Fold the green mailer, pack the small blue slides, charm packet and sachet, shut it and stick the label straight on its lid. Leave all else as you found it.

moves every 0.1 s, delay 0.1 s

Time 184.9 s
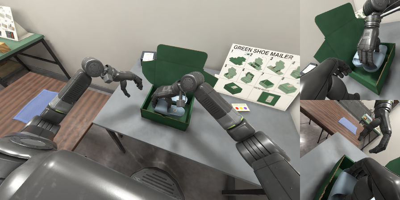C553 R512633342497600501406497535048t514511624i521575626m504574625r487576622l472588610e584601276 L478617354526596487420513441057t515489624i521417625m504417625r487417622l472415609e400606293 E520551

R499528499
R499520499
R500515499
R500508499
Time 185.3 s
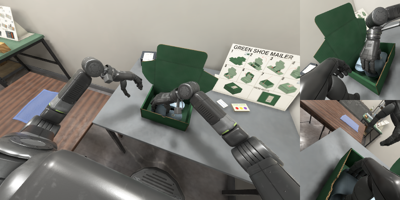C553 R512645343496600500406496535048t514511624i521575626m504574625r487576622l472588610e581605273 L478617354526596487420513441057t515489624i521417625m504417625r487417622l472415609e400606293 E520551

hold
hold
R501498499t500521498
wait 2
R501498499
R502498499
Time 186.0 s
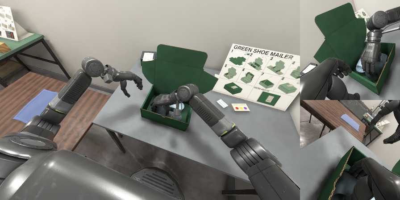C553 R512648343496600501406496535048t515511624i521575626m504574625r487576622l472588610e581606273 L478617354526596487420513441057t515489624i521417625m504417625r487417622l472415609e400606294 E520551

hold
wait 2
R500499498
R500501498
R500503499
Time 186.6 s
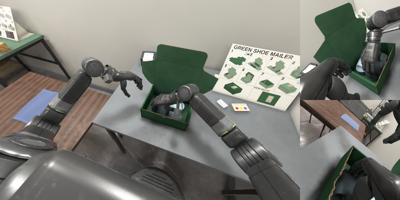C553 R512647342496600501406496535048t515511624i521575626m504574625r487576622l472588610e581606273 L478617354526596487420513441057t515489624i521417625m504417625r487417622l472415609e400606294 E520551

R500504499500499499500
R500503499
R500503499
R500502499
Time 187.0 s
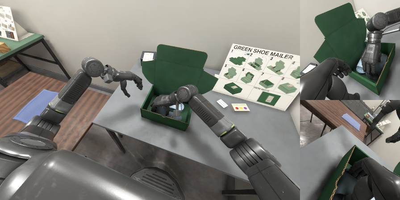C553 R512649342497600501406497534048t515511624i521575626m504574625r487576622l472588610e581606273 L478617354526596487420513441057t515489624i521417625m504417625r487417622l472415609e400606294 E520551

R501499499
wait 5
R500499499t500517499i500489498m500492498r501497500
Rt500506500i500496499m500497499r500499500
Rt500499500i500501500m500501500r500501500
Rt500499500i500501500m500501500
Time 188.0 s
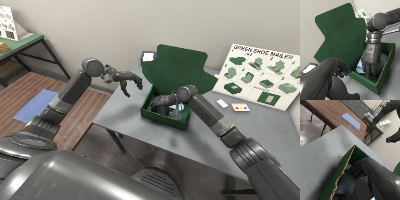C553 R512649342497600501406497534050t515510624i521576626m504575625r487576622l472588610e580607273 L478617354526596487420513441057t515489624i521417625m504417625r487417622l472415609e400606294 E520551

Rt500498500i500502500m500502500r500502500l500502499
Rt500498500i500502500m500502500r500503500l500503499
Rt500496500i500506500m500506500r500506500l500506498
Rt500490500i500512500m500513500r500512500l499510496
Rt500490500
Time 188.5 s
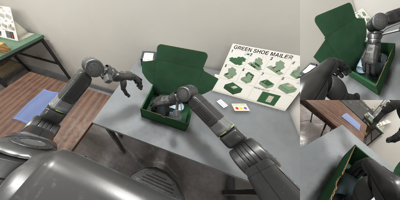C553 R512649342497600501406497534059t515506624i521581626m504580626r487581622l472592608e580607273 L478617354526596487420513441057t515489624i521417625m504417625r487417622l472415609e400606294 E520551

Rl500504498
R501498499t500501501l500502499
R501492499t500505501l500501500
R501484499t500506501l499500500
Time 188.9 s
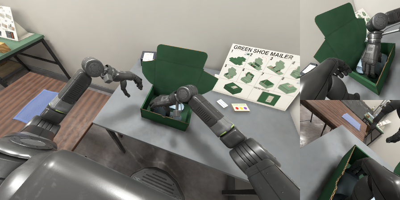C553 R512649342497600501406497534076t515498624i521589626m504590626r487590622l473594607e580607273 L478617354526596487420513441057t515489624i521417625m504417625r487417622l472415609e400606294 E520551

R500475499t500504500l500499500
R500468499l500497501
R500460499
R502456499500501500500
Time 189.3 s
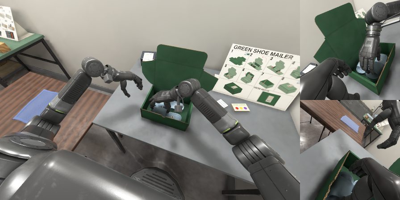C553 R512639342497600501406497534070t515504625i521589626m504590626r487590622l472593608e582604275 L478617354526596487420513441057t515489624i521417625m504417625r487417622l472415609e400606294 E520551

R514463495500505500500l500499501
R528473492500509500500
R543483489500513500500
R550489486500515501500
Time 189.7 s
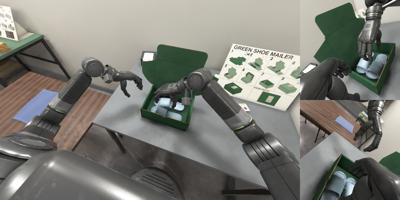C553 R519625341497600501409497542070t515504625i521589626m504590626r487590622l473591609e588599275 L478617354526596487420514441057t515489624i521417625m504417625r487417622l472415609e400606293 E520551

R554492485500516501500
R554492485500516500500l500502499
R553494486500516500500
R553496485500515500500
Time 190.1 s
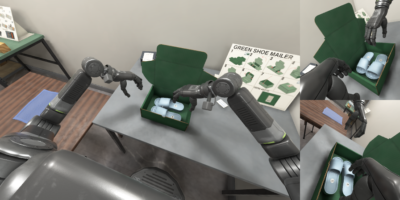C553 R541622335497600502421496562070t515504625i521589626m504590626r487590622l473589609e603600263 L478617354526596487420514441057t515489624i521417625m504417625r487417622l472415609e399606294 E520551

R555498484500515500500l499503499
R554499484500514500500
R555500484500515500500
R554499484500514500500
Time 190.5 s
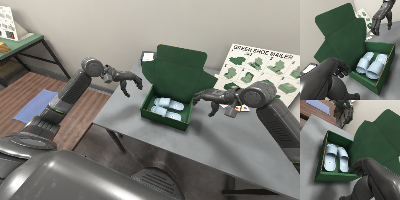C553 R563621330497600504436495577070t515504625i521589626m504590626r487590622l473590609e615599248 L478617354526596487420514441057t515489624i521417625m504417625r487417622l472415609e399606294 E520551

R553499484500514500500
R553499484500514500500
R553500485500515500500
R553500486501514500500
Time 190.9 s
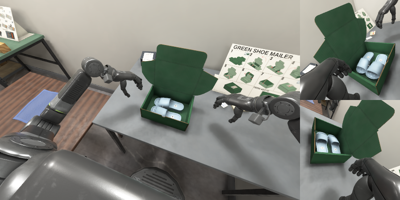C553 R585621323498600504454495588070t515504625i521589626m504590626r487590622l473590609e623595232 L478617354526596487420514441057t515489624i521417625m504417625r487417622l472415609e399606294 E520551

R549504497500513500500
R545509511500512500500
R540514525499512499500
R538517533499511499500
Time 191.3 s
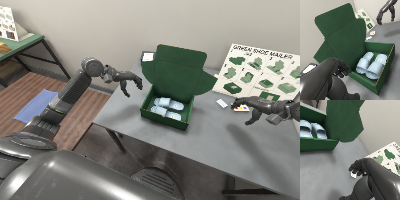C553 R603623324498600505469494595070t515504625i521589626m504590626r487590622l473590609e626592224 L478617354526596487420514441057t515489624i521417625m504417625r487417622l472415609e399606294 E520551

R536519537499510499500
R536519538500510499500
R536519538500510499500
R536519537500510499500
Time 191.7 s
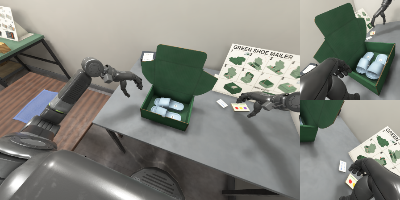C553 R620632339499600504485496599070t515504625i521589626m504590626r487590622l473590609e622594235 L478617354526596487420513441057t515489624i521417625m504417625r487417622l472415609e399606294 E520551

R536519537500510499500
R534518536500510499500
R522511524500507499500
R508503510
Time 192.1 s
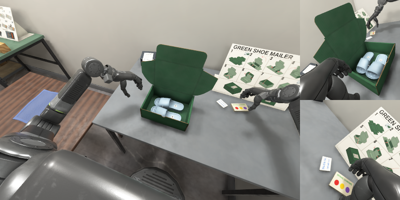C553 R635640354499600503499497600070t515504625i521589626m504590626r487590622l473590609e615593252 L478617354526596487420513441057t515489624i521417625m504417625r487417622l472415609e399606294 E520551

R501499501
hold
hold
hold
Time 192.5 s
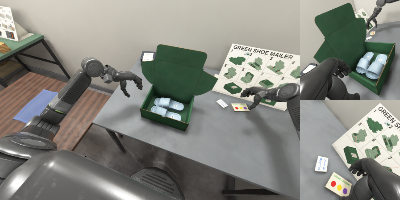C553 R636640355500600503500497600070t515504625i521589626m504590626r487590622l473590609e614592256 L478617354526596487420513441057t515489624i521417625m504417625r487417622l472415609e399606294 E520551

hold
R499498500
R498499500
hold
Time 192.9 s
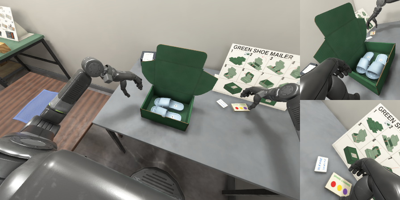C553 R635640355500600503500497600070t515504625i521589626m504590626r487590622l473590609e614592256 L478617354526596487420513441057t515489624i521417625m504417625r487417622l472415609e399606293 E520551

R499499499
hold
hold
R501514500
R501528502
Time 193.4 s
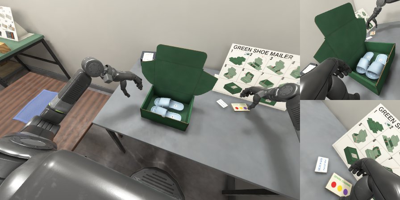C553 R635641355500600503500497600070t515504625i521589626m504590626r487590622l473590609e614592256 L478617354526596487420513441057t515489624i521417625m504417625r487417622l472415609e399606294 E520551

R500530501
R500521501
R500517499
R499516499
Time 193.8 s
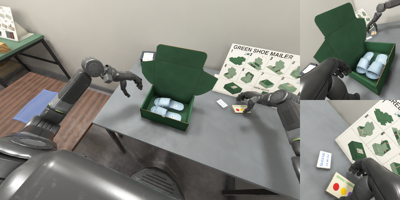C553 R636652356500600503500497600070t515504625i521589626m504590626r487590622l473590609e610595259 L478617354526596487420513441057t515489624i521417625m504417625r487417622l472415609e399606293 E520551

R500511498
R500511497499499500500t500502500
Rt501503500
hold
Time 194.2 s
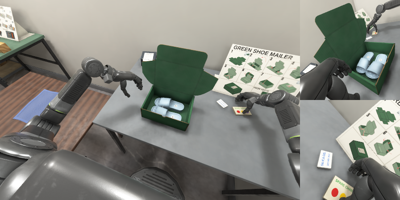C553 R636653357500600502500498600072t514502624i521589626m504590626r487590622l473590609e609594262 L478617354526596487420514441057t515489624i521417625m504417625r487417622l472415609e400606294 E520551

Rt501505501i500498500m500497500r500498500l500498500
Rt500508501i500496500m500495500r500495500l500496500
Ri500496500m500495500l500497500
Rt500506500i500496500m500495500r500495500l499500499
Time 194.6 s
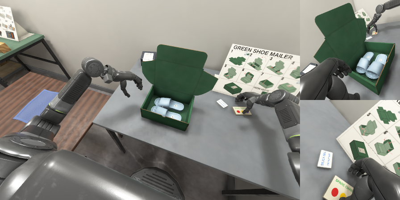C553 R636653357500600501500499600068t515503624i521587626m504586626r487587622l473584611e609594262 L478617354526596487420514441057t515489624i521417625m504417625r487417622l472415609e400606294 E520551

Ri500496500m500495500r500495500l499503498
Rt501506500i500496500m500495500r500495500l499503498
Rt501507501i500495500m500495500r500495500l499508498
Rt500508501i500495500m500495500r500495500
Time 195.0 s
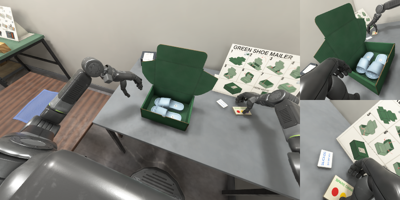C553 R636653357500600501500499600062t515503624i521582626m504580626r487581622l473583611e609594262 L478617354526596487420514441057t515489624i521417625m504417625r487417622l472415609e400606294 E520551

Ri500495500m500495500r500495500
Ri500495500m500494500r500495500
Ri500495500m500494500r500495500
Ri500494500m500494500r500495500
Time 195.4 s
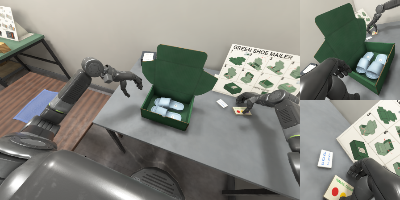C553 R636653357500600501500499600055t514504624i521575626m504573626r487575622l472590609e609594262 L478617354526596487420514441057t515489624i521417625m504417625r487417622l472415609e400606294 E520551

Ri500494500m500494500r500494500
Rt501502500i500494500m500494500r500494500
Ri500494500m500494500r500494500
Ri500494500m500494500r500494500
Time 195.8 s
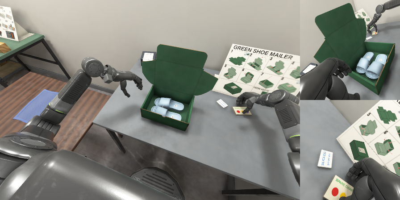C553 R636653357500600501500499600049t514504624i521569626m504567626r487568622l472590609e609594262 L478617354526596487420514441057t515489624i521417625m504417625r487417622l472415609e400606294 E520551

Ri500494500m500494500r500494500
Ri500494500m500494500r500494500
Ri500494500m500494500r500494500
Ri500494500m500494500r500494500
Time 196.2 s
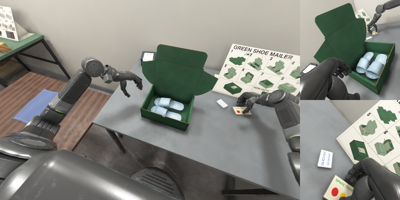C553 R636653357500600501500499600041t515503624i521561626m504558626r488560622l472590609e609594262 L478617354526596487420514441057t515489624i521417625m504417625r487417622l472415609e400606294 E520551

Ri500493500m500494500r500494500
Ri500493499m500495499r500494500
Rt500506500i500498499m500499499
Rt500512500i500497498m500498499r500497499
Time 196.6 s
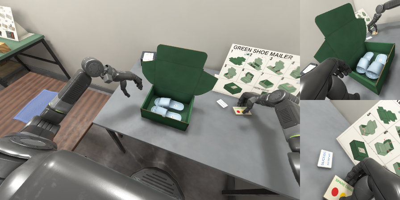C553 R636653357500600501500499600033t515503624i521552625m504551625r488553622l472590609e609594262 L478617354526596487420514441057t515489624i521417625m504417625r487417622l472415609e400606294 E520551

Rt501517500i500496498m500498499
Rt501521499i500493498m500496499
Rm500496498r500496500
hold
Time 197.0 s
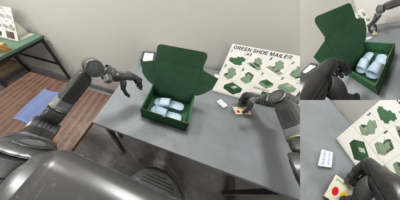C553 R636653357500600501500499600027t515507624i521547623m504552626r488551621l472590609e609594262 L478617354526596487420514441057t515489624i521417625m504417625r487417622l472415609e400606294 E520551

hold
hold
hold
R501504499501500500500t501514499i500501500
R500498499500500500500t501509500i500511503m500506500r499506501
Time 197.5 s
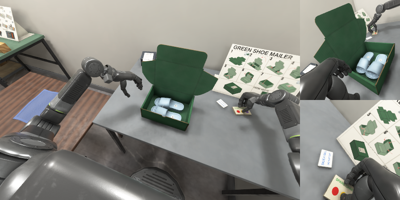C553 R636653357500600501499499600022t515512624i521545623m504552626r488547621l472590609e609594262 L478617354526596487420514441057t515489624i521417625m504417625r487417622l472415609e400606294 E520551

R500494499t500496501i500524504m500520502r498530504l500501500
R500490499t500485501i500540502m500531501r497539502
R500488498t500485500m500531499r500530500l501501500
R500489498i500520499r500518497
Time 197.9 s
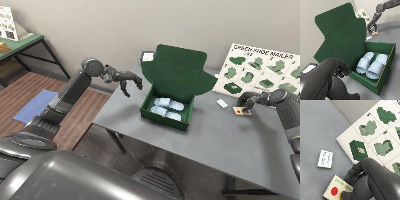C553 R635652356500600500499500600032t515516624i521562626m504564627r486564625l472591609e610594260 L478617354526596487420513441057t515489624i521417625m504417625r487417622l472415609e399606293 E520551

R500493496i500507499r501507498
R500496494r501504498e506499491
R500498492
R500498491501501500500
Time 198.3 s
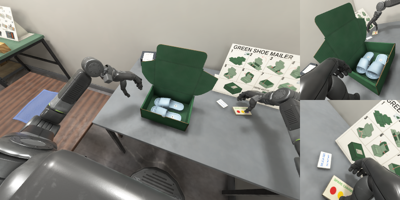C553 R635648355500600501499499600070t515504624i521589625m504590625r486589622l472591608e612594258 L478617354526596487420513441057t515489624i521417625m504417625r487417622l472415609e399606294 E520551

R500498491
R500497491501501500500
R500497492
R500498492
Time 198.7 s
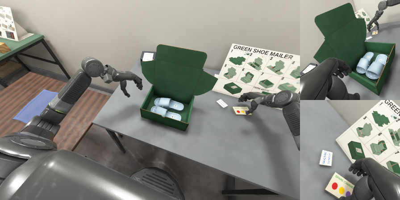C553 R636648352500600502501498600070t515504624i521589625m504590625r487590621l473591608e614595253 L478617354526596487420513441057t515489624i521417625m504417625r487417622l472415609e399606294 E520551

hold
hold
hold
R498505499501501500500
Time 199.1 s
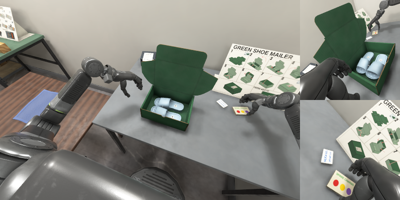C553 R636648350500600502501498600070t515504624i521589625m504590625r487590621l473591608e615596251 L478617354526596487420513441057t515489624i521417625m504417625r487417622l472415609e399606294 E520551

R497511499
R498513499500501500500
R499511499
R500512499
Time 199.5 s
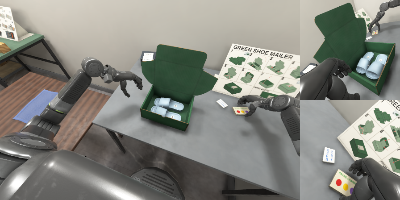C553 R635652350500600503502497600070t515504624i521589625m504590625r487590621l473591608e614597251 L478617354526596487420513441057t515489624i521417625m504417625r487417622l472415609e399606294 E520551

R500511499
R500507499
hold
hold
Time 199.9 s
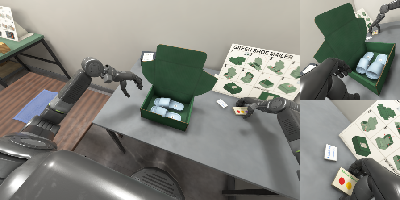C553 R635656350500600503502497600070t515504624i521589625m504590625r487590621l473591608e613598251 L478617354526596487420513441057t515489624i521417625m504417625r487417622l472415609e399606294 E520551

Rt500505500i500496500m500497500r500496500l500496501
Rt500507500i500494500m500495500r500494500l500493501
Ri500494500m500495500
Rt500506500i500494500m500495500r500495500l500496500
Rt500506500i500495500m500495500r500495500l500496500
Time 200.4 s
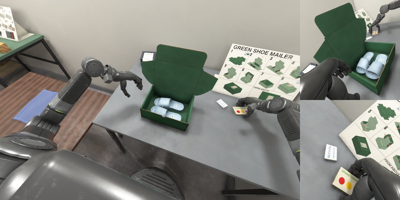C553 R635656350500600502502498600062t515508624i521584625m504585625r487585621l473585610e613598252 L478617354526596487420513441057t515489624i521417625m504417625r487417622l472415609e399606294 E520551

Ri500495500m500495500r500495500l500496500
Rt500506500i500495500m500495500r500495500l500496500
Ri500495500m500495500r500495500l500496500
Rt500501500i500501500m500495500r500495500l500496500
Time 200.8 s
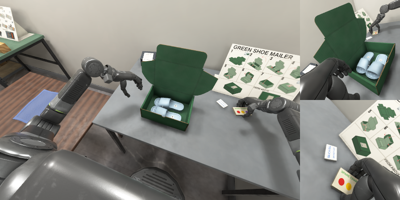C553 R635656350500600502502498600053t515511624i521578625m504579625r487579621l473580609e613598252 L478617354526596487420513441057t515489624i521417625m504417625r487417622l472415609e399606294 E520551

Rt500502500i501500500m501500500r501500500l500496500
Rt500508500i500497500r501500500
Rt500514499i500493499m500499499r500499500
Rt501517498i499492499m500497499
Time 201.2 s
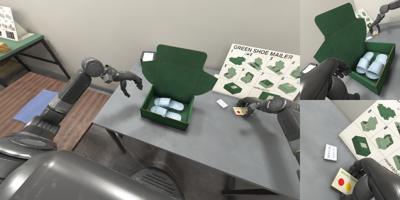C553 R635656350500600502502498600053t515510624i521578625m504578625r488578621l472575609e613598252 L478617354526596487420513441057t515489624i521417625m504417625r487417622l472415609e399606294 E520551

Rm500496499r500498500
Rt501516499i500492499m500495500l500499500
hold
Rr500497500
R500499500
